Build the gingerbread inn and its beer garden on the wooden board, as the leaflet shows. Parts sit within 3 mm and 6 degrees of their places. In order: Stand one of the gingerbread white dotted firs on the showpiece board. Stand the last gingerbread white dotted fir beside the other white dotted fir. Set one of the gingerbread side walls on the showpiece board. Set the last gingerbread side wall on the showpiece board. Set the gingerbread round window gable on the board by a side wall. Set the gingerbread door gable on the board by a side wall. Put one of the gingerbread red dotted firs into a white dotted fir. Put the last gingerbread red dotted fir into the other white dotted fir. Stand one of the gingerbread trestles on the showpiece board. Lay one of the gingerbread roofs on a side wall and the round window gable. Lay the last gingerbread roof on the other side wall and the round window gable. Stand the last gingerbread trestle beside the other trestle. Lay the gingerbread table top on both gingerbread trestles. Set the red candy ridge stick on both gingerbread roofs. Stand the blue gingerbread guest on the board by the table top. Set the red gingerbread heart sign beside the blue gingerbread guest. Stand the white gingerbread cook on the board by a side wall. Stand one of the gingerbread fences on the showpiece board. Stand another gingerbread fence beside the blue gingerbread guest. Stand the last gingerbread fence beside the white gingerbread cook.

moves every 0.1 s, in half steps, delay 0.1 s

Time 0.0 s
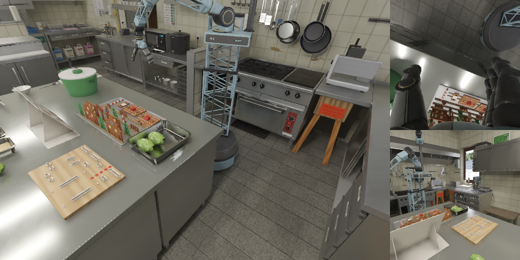C534 R383628718500600500596500472152t500408676i530590678m500590678r470590678e449487655

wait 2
R500498500
Re502502498
Re504504498
Re506504498
Re506504498
Re506506498
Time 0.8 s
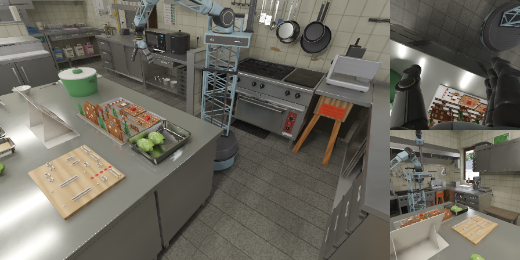C534 R383628718500600500596500472152t500408676i530590678m500590678r470590678e450488655

Re508508498
Re508510498
R502498500e508512496
Re510512496
Re510514498
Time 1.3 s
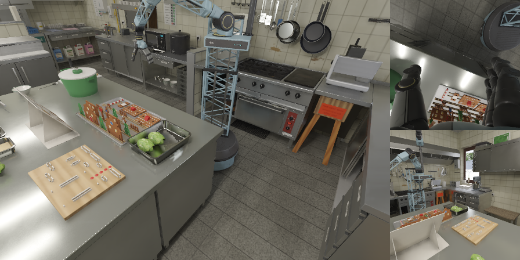C534 R383628718500600500596500472152t500408676i530590678m500590678r470590678e452490654

Re510514498
Re512516498
Re512518498
Re514520495
Re514520495
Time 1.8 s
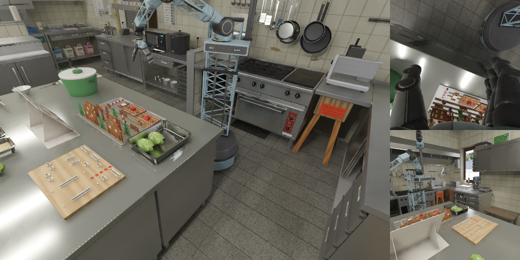C534 R383628718500600500596500472152t500408676i530590678m500590678r470590678e455494653

Re514520497
Re514520499
Re514522497
Re514522497
Re514522497
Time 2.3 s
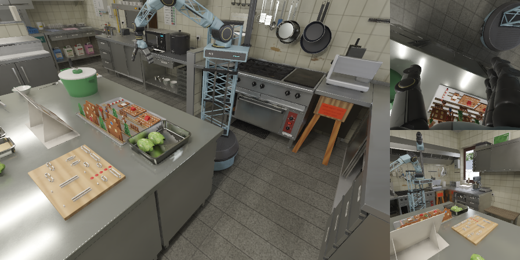C534 R383628718500600500596500472152t500408676i530590678m500590678r470590678e459500653

Re514522499
Re514522499
Re512524500
Re512524500
Re514522499
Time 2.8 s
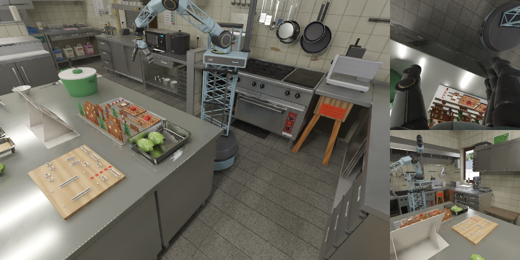C534 R383628718500600500596500472152t500408676i530590678m500590678r470590678e463506652

Re512524500
Re512524500
Re512524502
Re512524502
Re512524502
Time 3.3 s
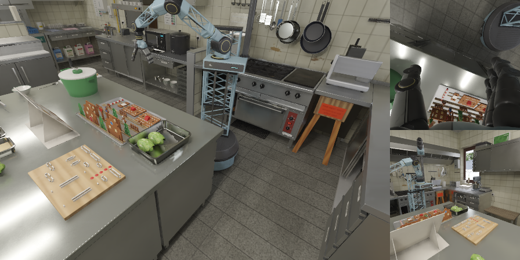C534 R383628718500600500596500472152t500408676i530590678m500590678r470590678e467512652

Re512524502
Re512526502
Re512526502
R500502500e512526502
Re510524502
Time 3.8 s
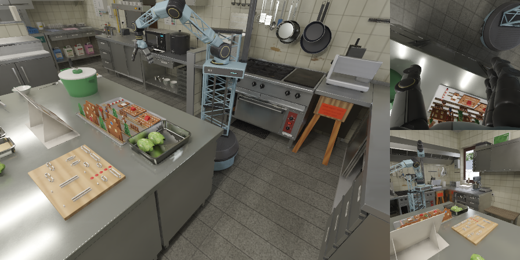C534 R383628718500600500596500471152t500408676i530590678m500590678r470590678e470519653

Re508520502
Re506516502
Re506514502
Re504512502
Re504512502
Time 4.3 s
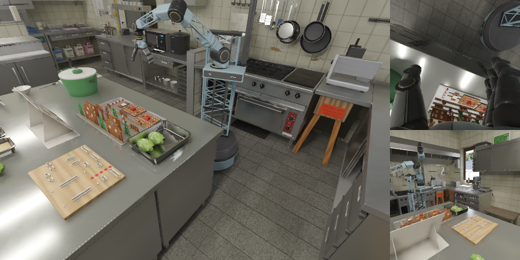C534 R383628718500600500596500471152t500408676i530590678m500590678r470590678e473524653

hold
Re502508500
R500502500
hold
hold
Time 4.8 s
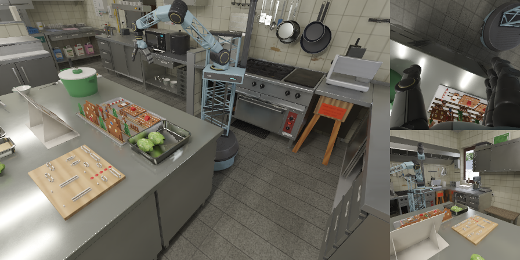C534 R383628718500600500596500472152t500408676i530590678m500590678r470590678e474526653

hold
R508488494t500502500i500498500m500498500r500498500
R517478481t500505500i500495500m500495500r500495500
R534472459t500508500i500492500m500492500r500492500
R548474438t500510500i500490500m500490500r500490500
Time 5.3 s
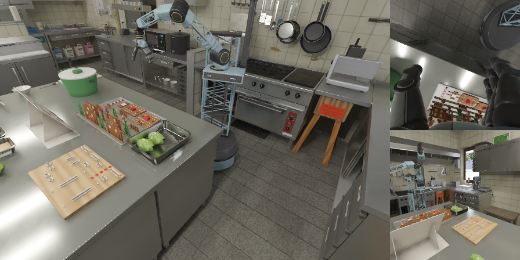C534 R386625715500600500596500471152t500411676i530586679m500586679r470586679e476524652

R559478426500502500500t500510499i500490499m500490499r500490499
R565482419t500509499i500490499m500490499r500490499
R567482417500502498500t500507500i500490500m500490500r500490500
R567482417t500506500i500490500m500490500r500490500
R567482417500502498500t500506500i500489500m500489500r500489500
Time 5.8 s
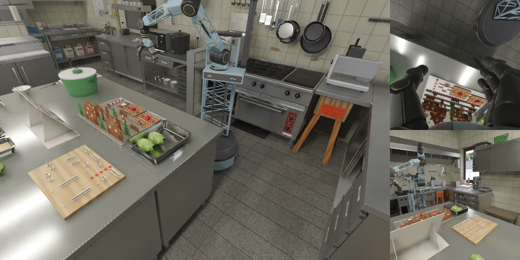C534 R403620695499600500595501470122t500424676i530570678m500570678r470570678e496513641

R565484421t500507500i500488500m500488500r500488500
R557486428t500508499i500488500m500488500r500488500
R550486436t500509499i500488500m500488500r500488500
R546486440500502498500t500509500i500489500m500489500r500489500e557500464
R548488440t500510500i500489500m500489500r500489500e554518442
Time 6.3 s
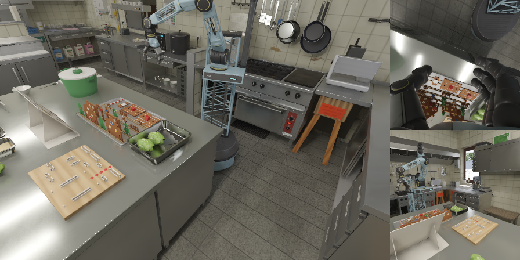C534 R419615675499600500595501469094t500435676i530552678m500552678r470552678e518505635

R550488436t500510500i500489500m500489500r500489500e553526432
R552488436500502498500t500511500i500488500m500488500r500488500e555530428
R553486434t500510500i500488500m500488500r500488500e559540422
R557486428t500511500i500488500m500488500r500488500e565550419
R561486422t500511500i500495500m500495500r500495500e571560415
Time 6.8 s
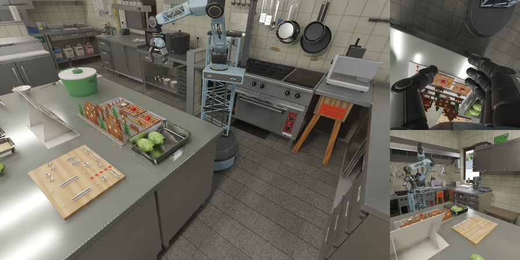C534 R433611657499600500595501467064t500449676i530536678m500536678r470536678e535512616

R565484419500502498500t500512500i500495500m500495500r500495500e573572413
R563484421t500512500i500497500m500497500r500497500e567582415
R559486426t500512500i500497500m500497500r500497500e559590420
R553488432t500502500e549592428
R550490436498502496500t500509498i500494499m500494499r500494499e540594436
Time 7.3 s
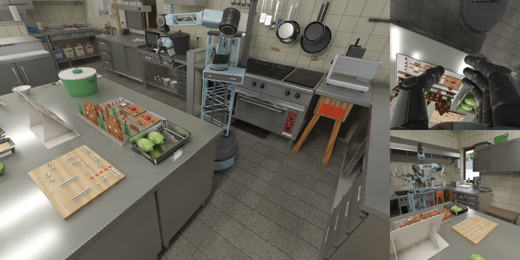C534 R450607636499600501594502466041t500465676i530529678m500529678r470529678e556532593

R548490440t500502500i500499500m500499500r500499500e532598443
R546490442t500502500e526602447
R544490444t500508498i500497499m500497499r500497499e520608449
R544490444500502498500t500502500i500502500m500502500r500502500e510612456
R542490444e502612462
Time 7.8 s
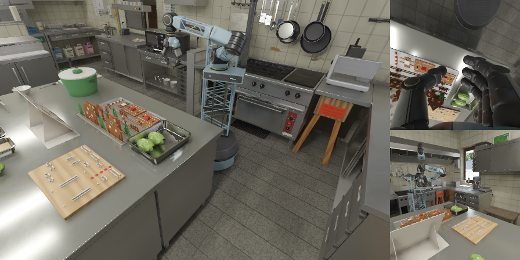C534 R464603620499600500594501465032t500470675i530526677m500526677r470526677e567560577

R542490446e495616466
R536492457e491594476
R519498477e492544490
Re492508498
hold
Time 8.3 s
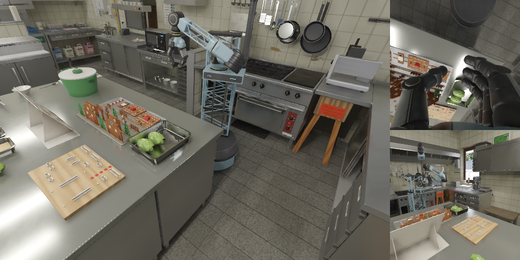C534 R473601609499600501594502465035t500470675i530528678m500528678r470528678e569586570

hold
hold
hold
hold
hold
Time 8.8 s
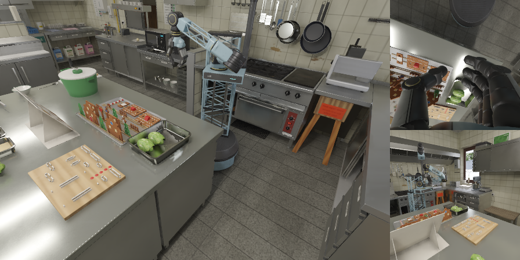C534 R472601609500600500594500465035t500470675i530528678m500528678r470528678e568585570

hold
R500500500500498500500
R498500502
R498502504500496498500
R496502504500496496500
R496502506502494496500
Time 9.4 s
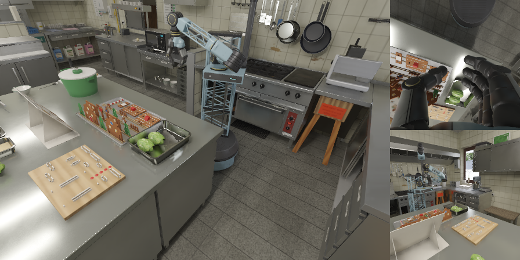C534 R472602610501600500594499467035t500470675i530528678m500528678r470528678e567584570

R496502508502492498500
R496504508500490498500
R496504510500490496500
R494504510502488494500
R492504510502486494500
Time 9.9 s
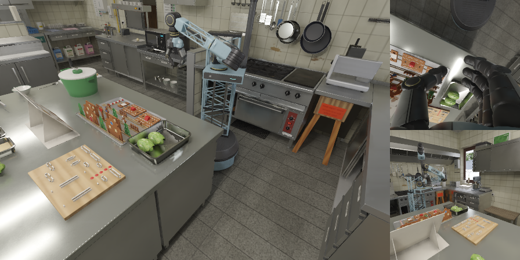C534 R471603612504600501597496475035t500470675i530528678m500528678r470528678e566582571

R492504512502486494500
R495506514502484494500
R495506514502482492500
R493506514502482492500
R493506516500480492500
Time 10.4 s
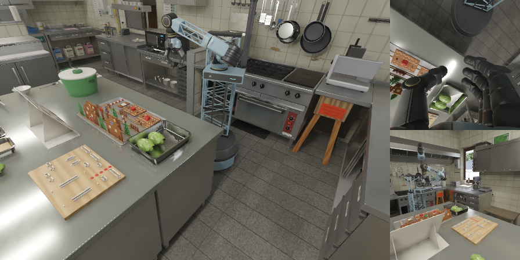C534 R469604616511599504599490490035t500470675i530528678m500528678r470528678e563577572

R493506516500478490500
R493506516500476490500
R493508516500474490500
R495506518498472490500
R495506518498472488500
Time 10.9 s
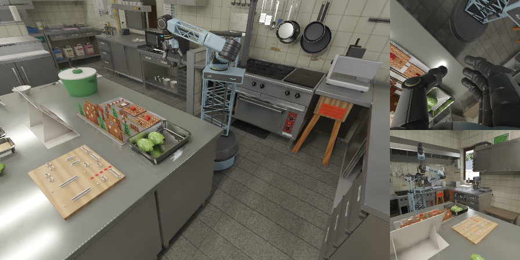C534 R468606620519598507597480513035t500470675i530528678m500528678r470528678e559569574

R493506518498472488500
R491506518498470488500
R493506518496466488500
R495506516493464486500
R493506518493464486500
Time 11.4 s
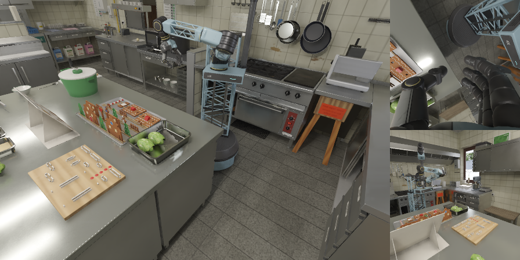C534 R466608625529595510586470542035t500470675i530528678m500528678r470528678e554560578

R493506518493464486500e481468515
R493504516491462486500e481468517
R495504516489460486500e481466519
R493504516489460484500
R493502516489458484500
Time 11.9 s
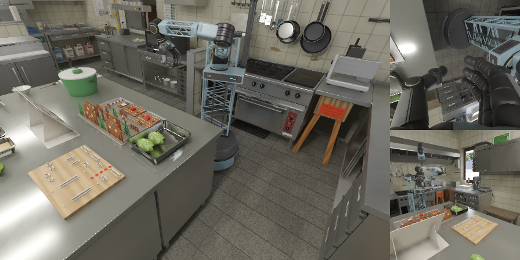C534 R464609630537592514560464572035t500470675i530528678m500528678r470528678e549550582

R493502514487456484500
R493502514485456485500
R491500514485456485500e483464527
R490500512483454485500e485466527
R492500510481454485500e485464529
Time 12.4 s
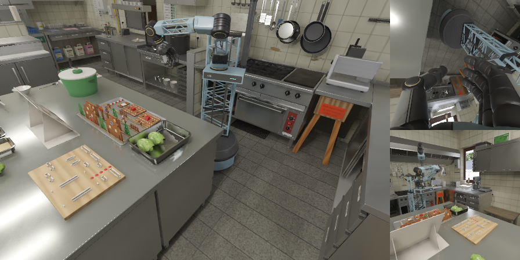C534 R462610634544587520519469593035t500470675i530528678m500528678r470528678e543539590

R490498510481452485500e485462531
R488496510481450485500e487462533
R488494508481450485500
R488494508479450485500
R486494507479450485500
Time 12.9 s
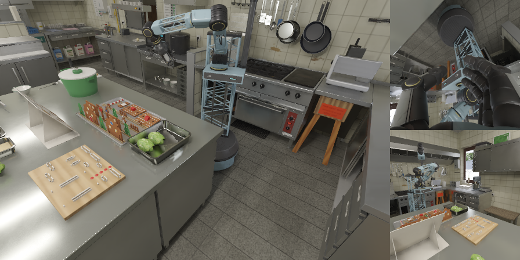C534 R459609637547584526470487595035t500470675i530528678m500528678r470528678e539528598

R486492507479450485500
R486490505477448487500e491466534
R484488503477448487500e493466534
R484488501479448487500e494466540
R482486501479448487500e494466542
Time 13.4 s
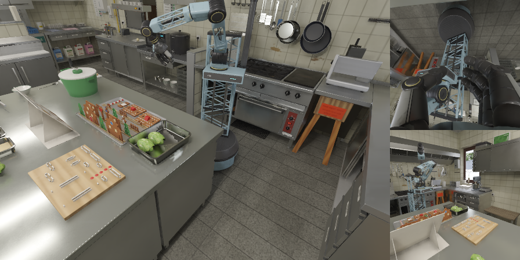C534 R455606638545583532429512569035t500470675i530528678m500528678r470528678e536518609

R484484501477446487500
R484482497477446487500
R482482497480448489500
R482482493480448489500
R482482491480446489500
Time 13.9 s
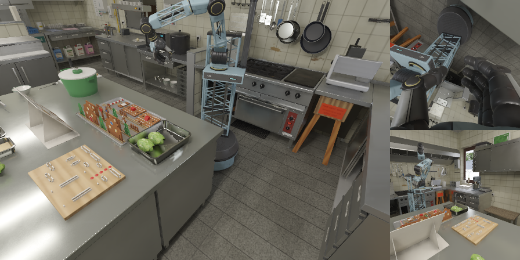C534 R450602638538585536408532521035t500470675i530528678m500528678r470528678e534509621

R484482489482446491500
R485484485482446491500
R489484478482444491500
R491486474482444489500e504474544
R495490468482444491500e502476544
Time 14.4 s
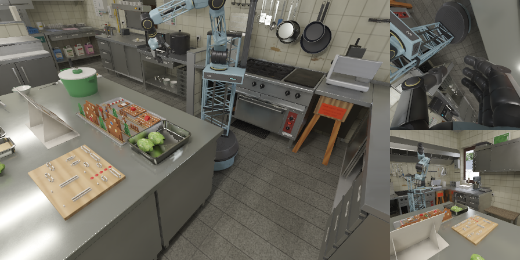C534 R446597633527588538415541466035t500470675i530528678m500528678r470528678e534502631

R500496460482444491500e505478538
R510500450482444491500e507480534
R518504441482444489500e507482532
R525508435482444489500e509486530
R533512431482444491500e509486526
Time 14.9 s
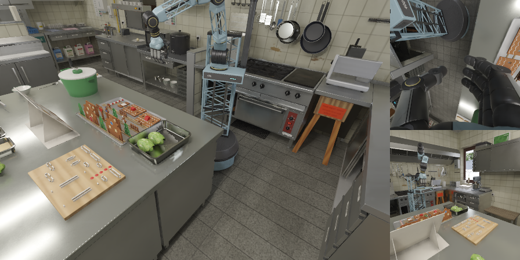C534 R448597620517592535451538422035t500470675i530528678m500528678r470528678e535496641

R537512428482446491500e509488524
R543512430484450491500e509488524
R545510432484452491500e509490522
R547506434484452493500e511490522
R550504436484452493500e511490522
